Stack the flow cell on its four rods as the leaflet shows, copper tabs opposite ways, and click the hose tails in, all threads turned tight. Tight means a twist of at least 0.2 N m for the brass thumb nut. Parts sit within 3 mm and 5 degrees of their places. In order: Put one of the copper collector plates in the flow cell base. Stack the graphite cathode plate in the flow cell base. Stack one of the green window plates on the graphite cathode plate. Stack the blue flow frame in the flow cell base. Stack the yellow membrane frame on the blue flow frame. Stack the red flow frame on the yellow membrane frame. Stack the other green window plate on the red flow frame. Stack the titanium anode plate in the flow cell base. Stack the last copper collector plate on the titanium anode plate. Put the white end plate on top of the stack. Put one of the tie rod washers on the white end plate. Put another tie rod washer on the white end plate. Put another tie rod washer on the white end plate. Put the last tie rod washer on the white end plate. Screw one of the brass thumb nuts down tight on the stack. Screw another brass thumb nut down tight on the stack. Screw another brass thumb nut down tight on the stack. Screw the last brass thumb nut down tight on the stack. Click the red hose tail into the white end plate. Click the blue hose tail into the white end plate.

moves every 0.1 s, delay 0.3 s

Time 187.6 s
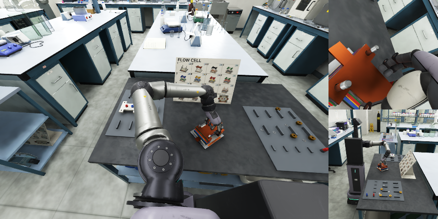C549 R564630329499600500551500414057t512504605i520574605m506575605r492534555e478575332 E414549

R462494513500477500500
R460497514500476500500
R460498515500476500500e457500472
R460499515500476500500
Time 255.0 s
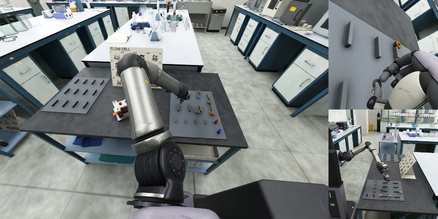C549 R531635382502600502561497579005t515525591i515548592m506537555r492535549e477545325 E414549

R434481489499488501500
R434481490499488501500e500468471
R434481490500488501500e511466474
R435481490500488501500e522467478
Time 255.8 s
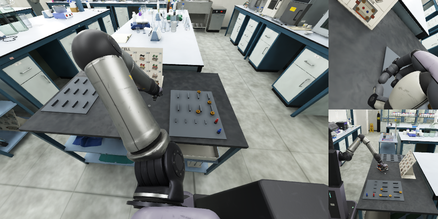C549 R487623376500600501537498593000t515529589i516544590m506537555r492535549e467526305 E414549

Rt500504501
Rt500504500
Rt500505500
R500499499t500502499i500497498
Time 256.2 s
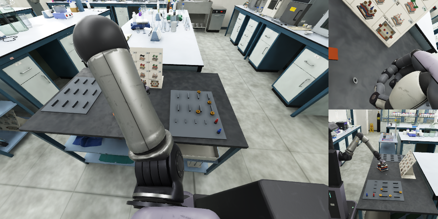C549 R470620374501600501526499597000t515532590i516543591m506536561r492534554e473520301 E414549

Rm500500499r500500499
Rt500497499i500502499
Rt500491501i499511500m499500500r500499500
Rt500487500i498515500r500500501
Ri498513500m500500501
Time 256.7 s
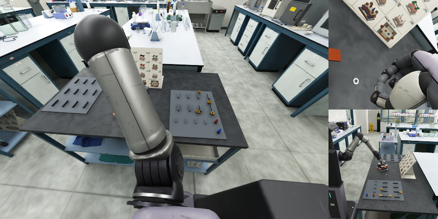C549 R469620374500600500526500597000t514533591i516543592m506536562r492534555e474520302 E414549

hold
hold
Ri500501500
hold
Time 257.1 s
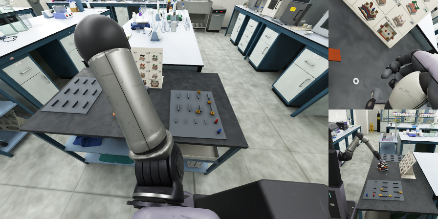C549 R469620374500600500526500597013t514522591i514557592m505536562r492534555e474520302 E414549

hold
R503501505500492500500
R506505512500484500500
R509511518500479500500
R510519521499477500500e456537511
R509531521499476500500e459549521
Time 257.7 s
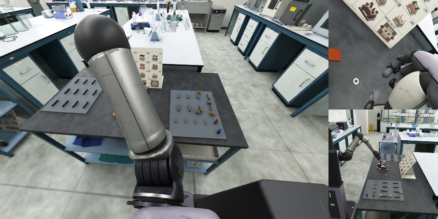C549 R469620374500600500524500597015t514520591i514558592m505536562r492534556e474520302 E414549

R509541521500477500500e476553531
R509543517501482500500
R507538511501489501500
R503525505
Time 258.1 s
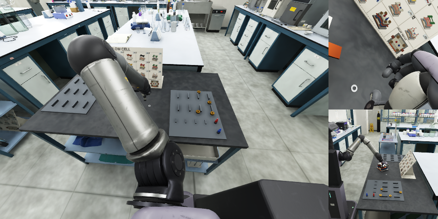C549 R472626381500600499499501600015t514520591i514558592m505536562r492534556e463530306 E414549

R501512501501498501500
hold
hold
hold
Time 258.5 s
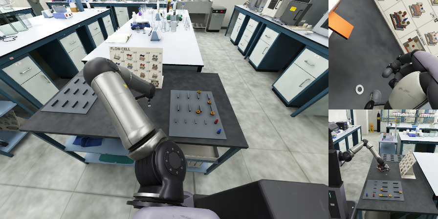C549 R474639385500600499482501598015t514520591i514558592m505536562r492534556e459544314 E414549

hold
R500508499502500500500
R500517498503500500500
R500523498503500500500
R501522499
